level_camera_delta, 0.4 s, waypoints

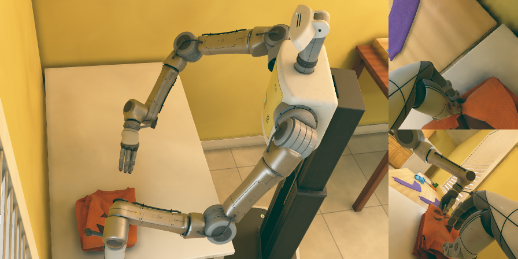R -78 1457 1145, -10 82 -56, 1 -56 -83, 32, tips 15 26 134, 24 75 135, 7 75 135, -11 76 132. L -113 1521 844, -12 67 73, -11 -74 66, 0, tips 17 -42 135, 26 -55 136, 9 -55 136, -11 -52 132. Base. Camera 2365, 9 72 68, 99 -12 0

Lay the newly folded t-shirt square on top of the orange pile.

R500500500500500500499t500500500i500500500m500499500r500500500 L500504501500500500500t506458477i492524488m496514492r500500500 B500500500
